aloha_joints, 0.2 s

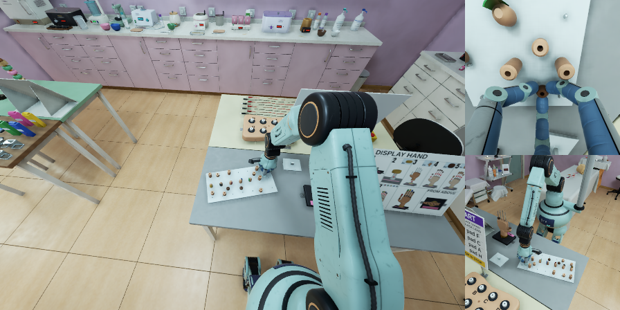R joints -8 46 98 -2 29 26, 491 75 23, -1 0 -100, 96 -28 -1, 13, tips 0 -15 146, 13 7 146, -13 7 146. Torso joints 282. Base. Camera 45 216 763, 59 5 -81, 9 -100 0
[-0.143, 0.806, 1.709, -0.037, 0.503, 0.459, 0.09, 0.000, -0.015, 0.146, 0.013, 0.007, 0.146, -0.013, 0.007, 0.146, 0.282, 0.000, 0.000, 0.000]

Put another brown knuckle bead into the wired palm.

[-0.143, 0.800, 1.712, -0.037, 0.507, 0.459, 0.00, 0.000, -0.009, 0.143, 0.004, 0.002, 0.141, -0.004, 0.002, 0.141, 0.282, 0.000, 0.000, 0.000]
